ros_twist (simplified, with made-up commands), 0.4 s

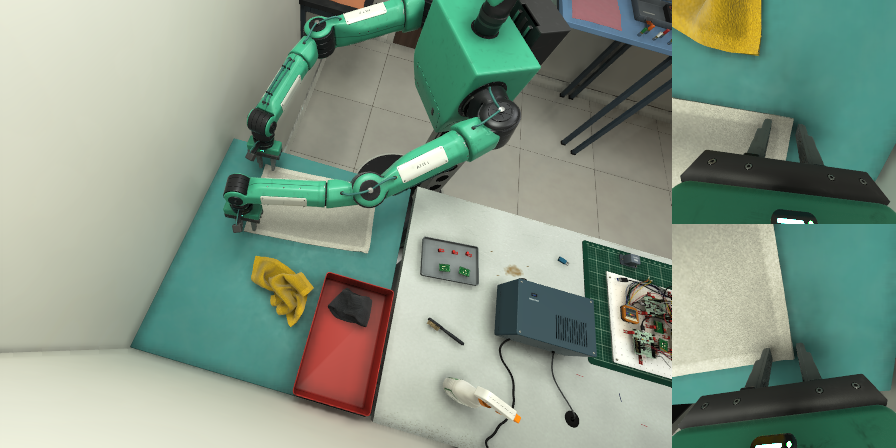R 724 50 27, 5 12 -99, 91 -41 0, 36. L 826 275 26, 6 14 -99, 92 -40 0, 36. Base. Camera 709 688 1020, -17 -33 -93, -97 23 10

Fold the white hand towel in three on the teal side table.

right_twist: {linear: {x: 0.000, y: 0.005, z: -0.028}, angular: {x: 0.00, y: 0.00, z: 0.00}}
right_gripper: {position: 0.036}
left_twist: {linear: {x: 0.001, y: 0.003, z: -0.026}, angular: {x: 0.00, y: 0.00, z: 0.00}}
left_gripper: {position: 0.036}
cmd_vel: {linear: {x: 0.000, y: 0.000}, angular: {z: 0.000}}
